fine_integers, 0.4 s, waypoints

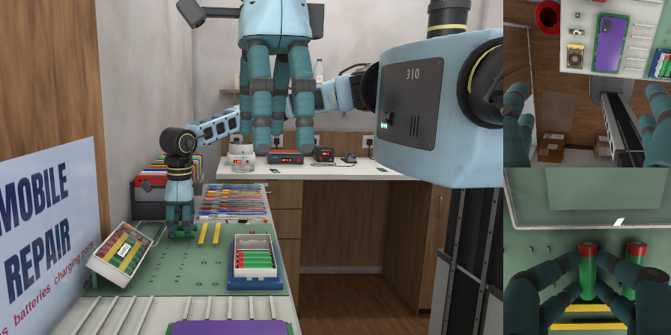R 533 -235 20, 0 0 -100, -9 -100 0, 11, tips 19 -13 130, 19 14 130, -19 14 131, -19 -13 130. L 402 250 314, 0 0 -100, 0 -100 0, 112, tips 19 66 131, 19 -66 131, -19 -66 131, -19 66 131. Base. Camera 467 617 351, -12 -97 -20, -99 12 1
53329,-23532,1961,31360,-1478,-71,1109,1874,-1285,13039,1857,1444,13045,-1857,1421,13079,-1857,-1287,13045,40229,25014,31432,-31410,3,27,11170,1857,6610,13104,1857,-6608,13104,-1857,-6609,13104,-1857,6613,13102,0,0,0

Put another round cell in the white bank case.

52168,-22585,5409,31074,-1472,30,0,1874,-371,12706,1857,79,12492,-1857,-210,12429,-1857,247,12407,40227,25010,31433,-31412,2,12,11170,1857,6610,13104,1857,-6608,13104,-1857,-6609,13104,-1857,6613,13101,1,-2,-1
